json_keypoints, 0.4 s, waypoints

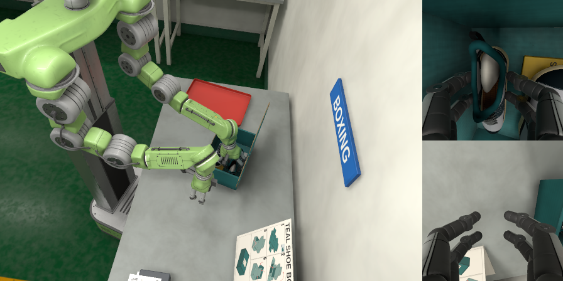R 499 -112 970, 0 0 -100, -1 100 0, 36, tips 18 -26 147, 18 26 147, -18 26 147, -18 -26 147. L 557 143 841, 26 1 -97, -97 -1 -26, 41, tips 18 28 146, 18 -29 146, -18 -26 145, -18 28 146. Base. Camera 667 -595 2014, -18 57 -80, 92 39 7
{"right": {"points": [498.8, -111.8, 1090.1, 499.5, -139.8, 970.2, 498.7, -84.2, 970.0], "thumb": [18.3, -25.9, 146.7], "index": [18.4, 25.7, 146.7], "middle": [-18.4, 26.0, 147.0], "ring": [-18.4, -25.9, 146.9]}, "left": {"points": [525.9, 141.7, 956.6, 527.4, 142.3, 832.8, 586.3, 143.2, 848.5], "thumb": [18.4, 28.2, 146.2], "index": [18.4, -28.7, 146.0], "middle": [-18.4, -26.3, 145.4], "ring": [-18.4, 28.0, 146.0]}, "base": [0.0, 0.0, 0.000]}

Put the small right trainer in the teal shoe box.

{"right": {"points": [498.7, -111.5, 1090.2, 499.4, -139.9, 970.3, 498.6, -83.8, 970.1], "thumb": [18.3, -26.1, 146.7], "index": [18.4, 26.4, 146.9], "middle": [-18.4, 26.2, 147.2], "ring": [-18.4, -25.9, 147.0]}, "left": {"points": [525.8, 141.9, 956.1, 525.8, 142.1, 831.9, 587.6, 143.1, 848.4], "thumb": [18.4, 30.4, 146.3], "index": [18.4, -30.0, 146.0], "middle": [-18.4, -27.6, 145.4], "ring": [-18.4, 30.1, 146.1]}, "base": [-0.1, 0.0, 0.000]}
